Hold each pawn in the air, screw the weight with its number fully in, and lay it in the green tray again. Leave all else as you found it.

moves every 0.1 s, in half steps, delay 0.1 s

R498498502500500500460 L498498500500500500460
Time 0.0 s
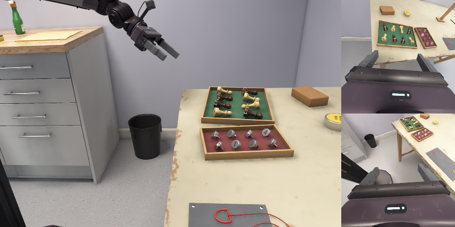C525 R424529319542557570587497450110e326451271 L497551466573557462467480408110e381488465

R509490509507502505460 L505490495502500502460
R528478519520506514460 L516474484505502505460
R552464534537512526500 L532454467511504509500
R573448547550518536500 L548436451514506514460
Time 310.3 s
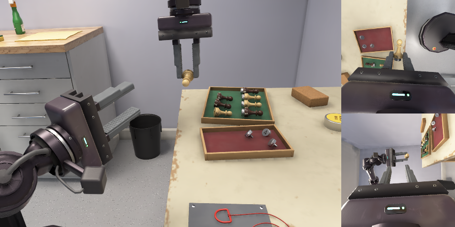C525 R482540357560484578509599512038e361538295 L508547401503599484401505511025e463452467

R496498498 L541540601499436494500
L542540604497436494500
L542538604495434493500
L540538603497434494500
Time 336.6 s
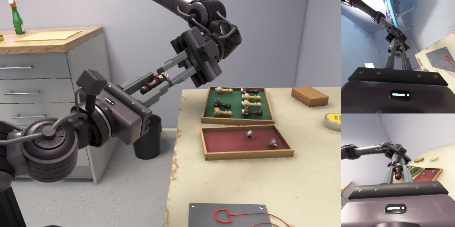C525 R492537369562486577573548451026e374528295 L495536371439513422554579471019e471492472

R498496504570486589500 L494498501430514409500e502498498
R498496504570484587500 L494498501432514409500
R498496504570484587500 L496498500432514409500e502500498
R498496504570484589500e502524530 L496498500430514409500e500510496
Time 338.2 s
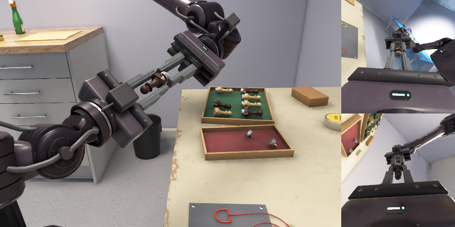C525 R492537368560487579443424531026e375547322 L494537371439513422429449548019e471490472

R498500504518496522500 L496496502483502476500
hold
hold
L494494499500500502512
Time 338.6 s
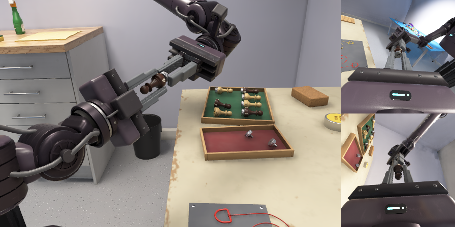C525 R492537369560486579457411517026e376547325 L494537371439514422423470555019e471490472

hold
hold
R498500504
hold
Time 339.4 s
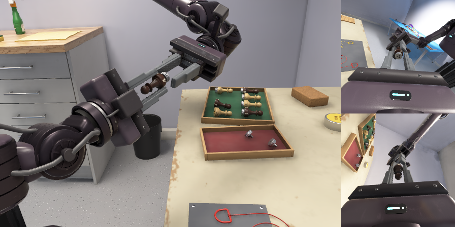C525 R492537369560487579454413520026e376547325 L495537371439513422424464554031e471491472

R496498500433516416500 L494494503566484586500
R496498500430516411500 L491498505570484589500
R498496500428516411500 L494496503570484589500
R498498498428516411500 L494496503570484589500
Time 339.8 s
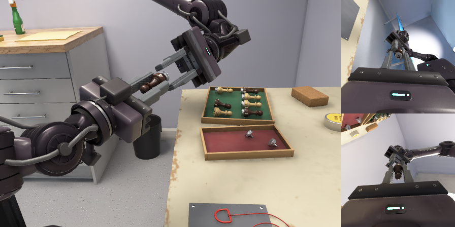C525 R492537369561488578422477557026e374546318 L495537371439513422463408513031e471493472

R496498500430516411500 L494496503568484589500
R496498500430516411500 L492496503570486589500
R498496500430516411500 L492496503570486589500
R498496500430516411500 L492496501570484589500
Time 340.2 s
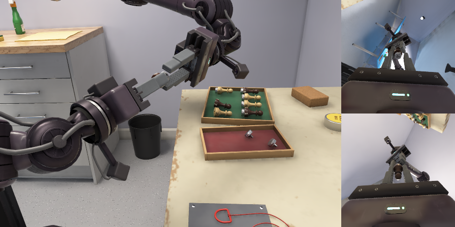C525 R492537369562488577442559556026e372543310 L495536371439513422531413461031e472498470

R496498500430516411500 L492498501570484589500
R496498500430516411500 L492496501568486589500
R496496500430516409500 L492496501568486589500e506518487
R496496500430516409500 L492498501570486589500e503506492
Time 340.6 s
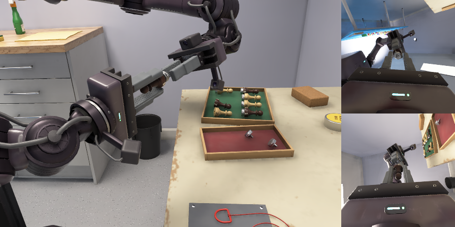C525 R492537369563487576505599513026e371538303 L495537371439513422576481438031e472505468

R496498502432514411500 L494496501570484589500e502500498
R496498502430514411500 L494496501570484589500e502498500
R496498500430516411500 L492498501570484589500e502498500
R496498500432516411500 L494498501570484589500e504502496
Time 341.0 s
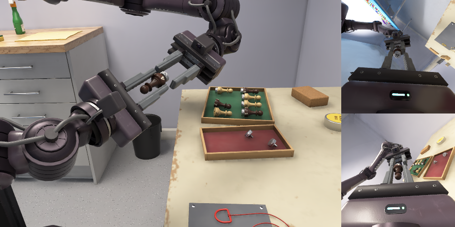C525 R492537369562485577564566461026e373532298 L495537371439514422566563459031e472505468

R496496502432516411500 L494498501568484591500e502500498
R498498502430516411500 L494498499568484591500e502500498
R498498502430516409500 L492496501570486589500e502498496
R496498500430514411500 L494496501570486589500e502494496
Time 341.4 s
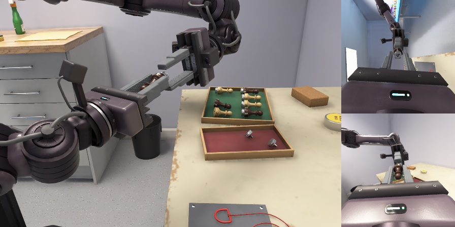C525 R492537369561484578577486437026e376525294 L495537371439513422508599510031e472506468

R496498502430514411500 L494496501570484591500e502502496
R496498502432514413500 L494496501568484587482e501508494
R496500500455510440500 L494498501546490558500
R498498500482504478500 L494498499518496522500
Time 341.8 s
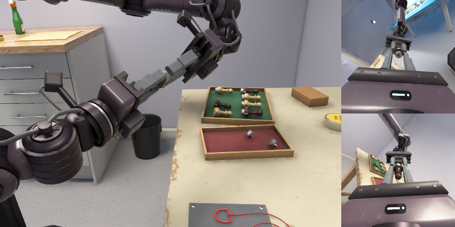C525 R492537369559486579538418457026e380517293 L495536371439514422448567553031e472506467

hold
hold
hold
R496498502504500502500 L494496501496500498500
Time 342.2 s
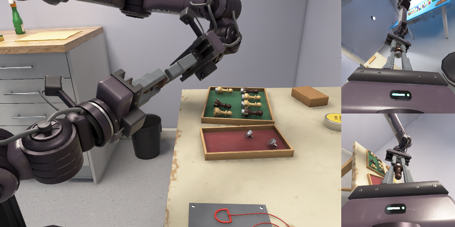C525 R492537369559486579533415460026e381516293 L495537371439514422444562555019e472507467

R496498502525494531500 L494496499475504469500
R496498500553488567500 L494498499448512431494e499470510
R496498502567486584500 L492496499434514414500
R496498502570484589500 L492496499430514411500
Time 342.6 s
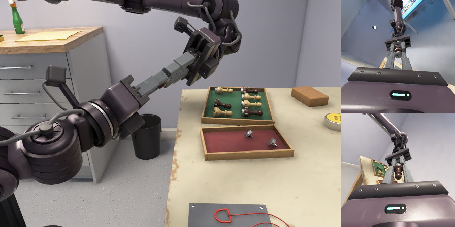C525 R492537369560485579560444443026e379519293 L495537371439513422473589537019e472504468

R496498502570484589500 L492496499430516411500
R498498502572486589500 L494498499430516409500
R498498502572486589500 L494498499430514409500
R496498502570484589500 L492498499430514411500e497470508
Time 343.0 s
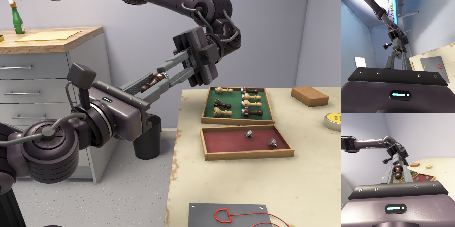C525 R492537369562485577578528444026e375527295 L494537371439513422540590484019e472497471

R496496504570484589500 L492498499430514411500
R498496504572484587500 L494496501430514409500
R498496504572484587500 L494498501432514409500
R498496504570484589500 L496498502432514411500
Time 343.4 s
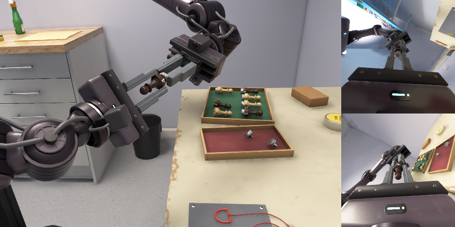C525 R492537368563486577539591485026e372534299 L494537370438513422578526443019e471491472

R498496504570484589500 L496498500430514411500
R498496504570484589500 L496498500430514409500
R498496504572484589500 L496498500430514409500
R496498504572484589500 L496498500430514409500
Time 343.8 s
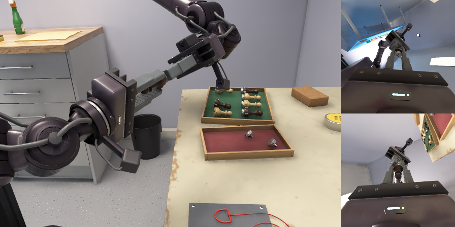C525 R493537368563488577471588537026e371540304 L494536370439513422559443444019e471490472

R495498505570484587500 L494498499430514409500
R495498505570484587500 L496498500430514411500
R495498505570484589500 L496498502432514411500
R495498505570484589500 L496498500430514409500
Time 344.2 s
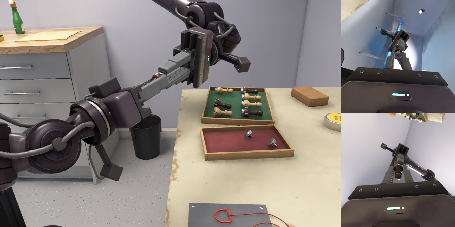C525 R492537368562489577425521563026e372544312 L494537370439513422498401485019e471490472

R496498504570482589500 L494498499430514409500
R495498505570482589500 L494496499432514411500
R495498505570484589500 L496496502432514409500
R495498505568484587500 L494496501432514411500
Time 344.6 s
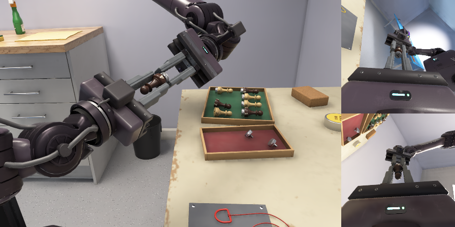C525 R492537368560488579433439542026e375546320 L494537370439513422438431537019e471490472

R498498504545488560500 L494496501455510440500
R498500504517496524500 L496496500482504478500
hold
hold
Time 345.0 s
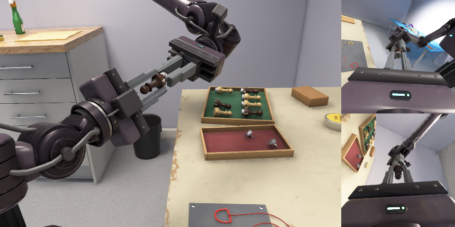C525 R492537369560487579458411517026e376547325 L494537370439513422423470556019e471490472

L494496501502500500512
hold
hold
hold
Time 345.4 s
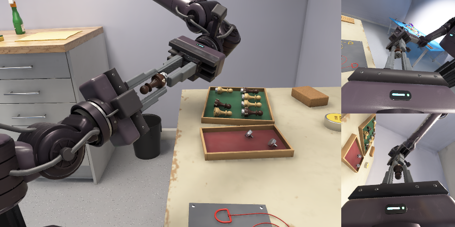C525 R492537369560487579458411517026e376547325 L494537370439514422423470556019e471491472

hold
R498496500
R498496500498500496500 L494496501502498502500
R498496500475504469500 L496496504525494531500
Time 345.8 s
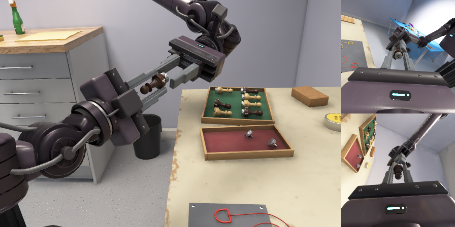C525 R492537369560488579458411518026e376547325 L494537370439513422423469555031e471491472

R498498500447512433500 L495496505553488567500
R496500498434514414500 L496494504567484584500
R496498500430514411500 L494496503570484591500
R498498500428516411500 L492498503570484591500e503534492
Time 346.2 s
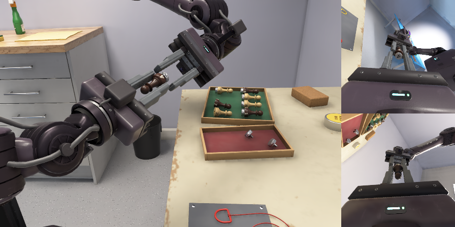C525 R492537369560489579426456550026e375546320 L495537370439514422448418526031e471494472

R498498500428516411500 L492496503570486589500e504532486
R496498498430516411500 L492496503568486587500
R496498498430516411500 L492496503568484589500
R496496500430516411500 L492498501570484589500
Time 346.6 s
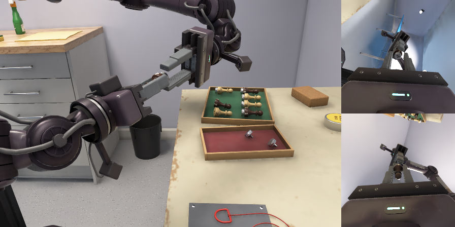C525 R492537369562490577432541560026e372544312 L495537370439513422514405473031e472501470

R498496502430516411500 L494498501570486589500
R498498500432516411500 L494496501570486589500e505504491
R496498498432516411500 L492496501570486589500e502496496
R494496501430516409500 L492498501570484589500e502498500
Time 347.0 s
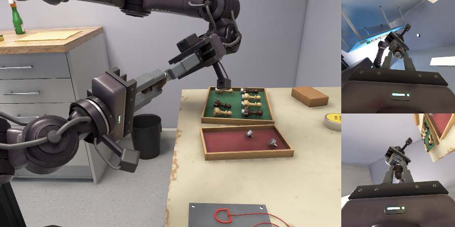C525 R493537369564488576487595527026e371541305 L495537371439513422569461439031e472506467

R496496502430516409500 L494498501570484589500e502500498
R498498500430516411500 L494496501570484589500e502500496
R498498500430516411500 L494496499568484589500e502498498
R496496500430516409500 L494498501568484591500e502498500
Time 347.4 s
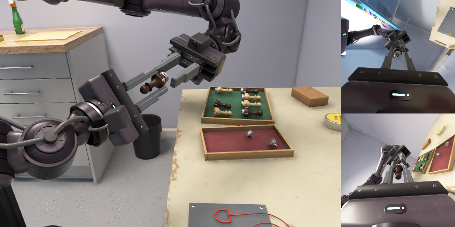C525 R492537369564484576552581473026e371535299 L494536371439514422574545450031e472506467

R496498502430516411500 L494498501570484591500e502502498
R496498502430514411500 L494496501570486589500e503498494
R496498500430514411500 L494496501570486589500e503496494
R496498500432516411500 L494498501570484589500e502500498
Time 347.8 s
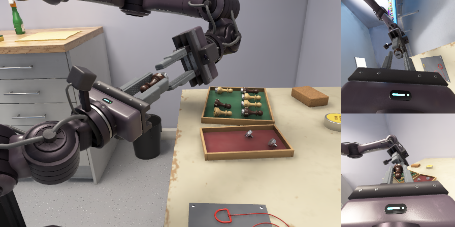C525 R492537369561483578579507439026e375528295 L494537371439513422525597497031e472506467

R496498502432516411500 L494498501570484591500e500502498
R496498504430514411500 L492498501570484591500e502504496
R498498502432514413500 L494496499568484587482e503506494
R498498500455510440500 L494496499546490558500
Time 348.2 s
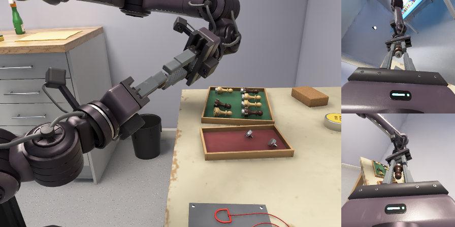C525 R492537369558484580549429450026e379520293 L494537371439513422458578546031e472506467

R496498500483504476500 L494498501518496522500
hold
hold
hold
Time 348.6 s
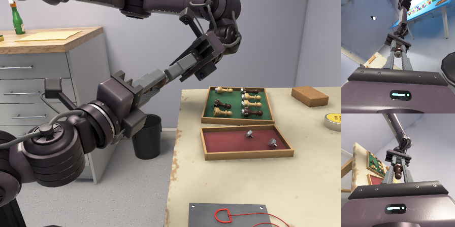C525 R492537369558484580533415459026e381516293 L494537371439514422444562555019e472507467

R498500502502500504500 L494496499496500498500
R498498502525494531500 L494496499475506469500
R496498502553488567500 L492496499448512431500e501470512
R496498500566486586500e487532507 L492496499434514414500e498466516
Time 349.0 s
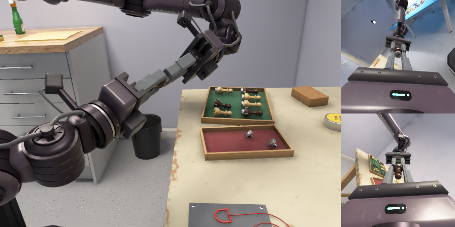C525 R492537369558484580548428450026e380518293 L495537371439514422457577547018e472506467

R496498502570484589500 L490496499430516411500e497470510
R498498502570484589500 L492498499430516411500e499470508
R500498502570486589500 L492498499430514409500
R500498502570486589500 L492498499430514409500
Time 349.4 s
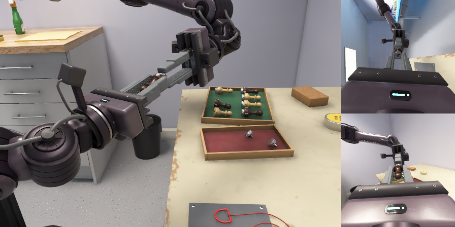C525 R492537369561483578579506439026e376525294 L494537370439513422524597498018e472499470

R498498502570484589500 L492498499430516411500
R498496502570484589500 L492496499430516411500
R498496504572484589500 L492498499430514409500
R497496506572484587500 L492498501430514409500
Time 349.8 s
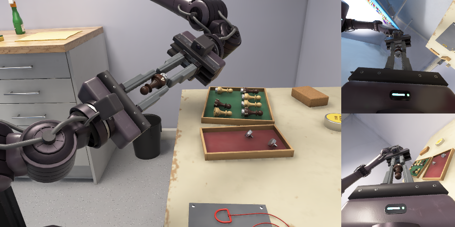C525 R492537368563485576553580472026e372532297 L494537370438513422573546450018e471493472

R497496506570484587500 L494498501432514411500
R497496506570484589500 L494498501432514411500
R497496506570484589500 L494498499430514409500
R497496506570484589500 L494498499430514409500
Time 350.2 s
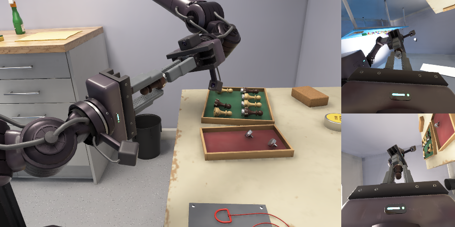C525 R492537368564488576488596526026e370539302 L494537370438513422569462439018e471490472

R495496505570484589500 L494498499430514411500
R495496505572484589500 L494498499430514409500
R497496506572484587500 L496498500430514409500
R497496506570484587500 L496498500430514411500
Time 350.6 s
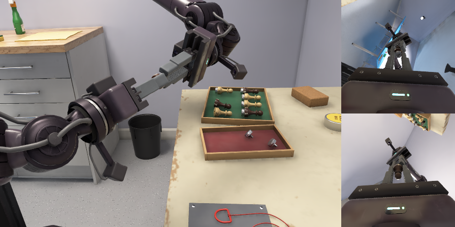C525 R492537368563490577432542561026e371543309 L494537370439513422515405472018e471490472

R495498505570484589500 L496498500430514411500
R495498507570482589500 L494498499430514409500
R495498507570482589500 L494498499432514409500
R495498507570484589500 L494496499432514409500
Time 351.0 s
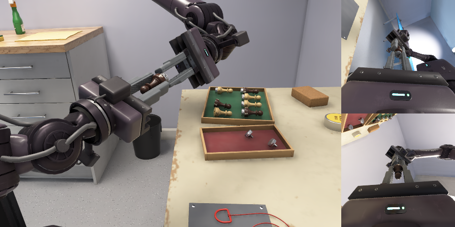C525 R492537368560490579426458552026e374545317 L494537370439513422450418526018e471490472

R497498506568484587500 L494496499432514413500
R497498506546488558500 L494496499454510442500
R497500506517496524500 L494496499482504478500
hold
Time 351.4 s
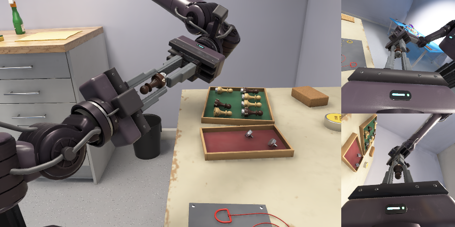C525 R492537368559488580457411518026e377546323 L494537370439513422423468555018e471490472

hold
L494496499500498500512
hold
hold
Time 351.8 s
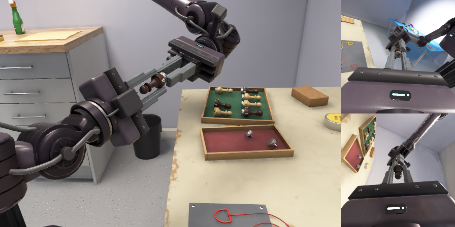C525 R492537368559488580458411517026e377546323 L494537370439513422423470556018e471491472

hold
R498498500496500496500 L494498501504498502500
R498498500476504467500 L496496504525494531500
R498498500447512433500 L495496505553488567500
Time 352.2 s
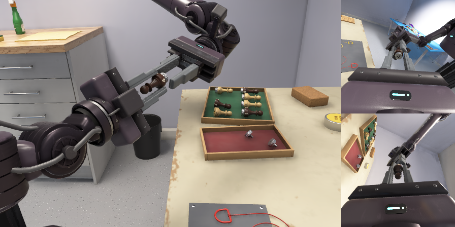C525 R492537369558489580455413521026e377546323 L494537370439513422423465554030e471491472

R498496498431516415500 L495496505566486586500e500528496
R496496500428514411500 L494496503570484589500
R498498500430514411500 L494496503570484589500
R498498500430516411500 L492496503570484589500
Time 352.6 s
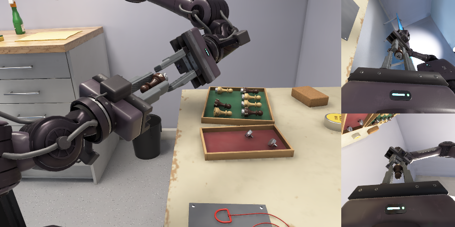C525 R492537369560492579421477557026e374545317 L494537370439513422463408513030e471496471

R496498500430516411500 L492496503570486589500
R496496500430516411500 L492496503570486589500
R498498498430516411500 L494496501570484589500
R498498500430516411500 L494498501570484589500
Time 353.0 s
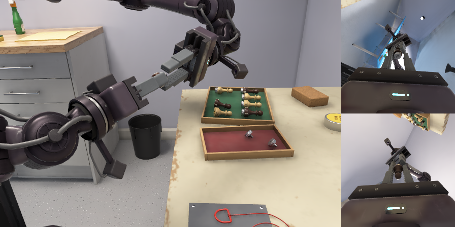C525 R492537369564491576442559556026e371543309 L494537370439513422531413461030e472501470

R496496500430516411500 L492498501568486589500
R496496500430516409500 L492496501568486589500e503510490
R496498500430516409500 L492496499570486589500e504496496
R496496500430516411500 L494498501570484589500e504498500
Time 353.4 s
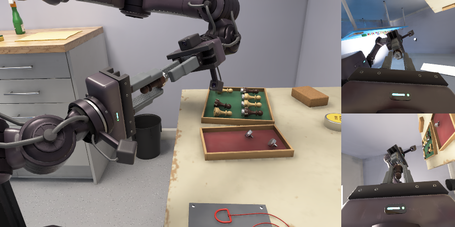C525 R492537369566487574505599514026e370540303 L494537370439513422576481438030e472507467

R496496500430516411500 L494498501570484589500e500498500
R496496502432514411500 L494498501570484589500e502500498
R498498502430514411500 L494496501570484589500e502500498
R498500500430516411500 L494498501568484591500e502498500
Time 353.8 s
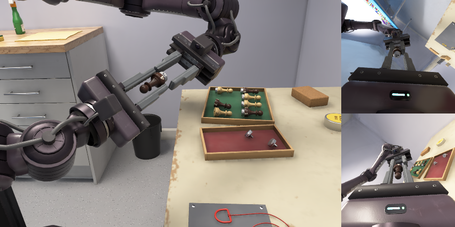C525 R492537369563482575564567462026e372534298 L494537370439514422566563460030e472507468

R496498502430516409500 L494498501568484591500e502500498
R496498502430516409500 L492498501570486591500e504498496
R496496502430514411500 L494496499570486589500e505500493
R496498502432514411500 L494496499570484589500e504500498
